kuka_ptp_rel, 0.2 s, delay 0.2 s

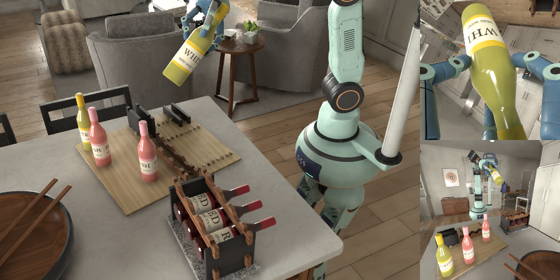R joints 21 1 79 52 70 -159, 538 0 555, 63 54 -56, -65 76 -1, 55, tips 0 -35 145, 33 19 146, -29 18 146. Torso joints 320. Base. Camera 932 889 954, -34 -72 -60, -90 44 -2

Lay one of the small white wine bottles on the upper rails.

PTP_REL {A1 -7.04, A2 -1.96, A3 1.05, A4 -5.51, A5 -4.12, A6 -1.15}
GRIP(39.9)
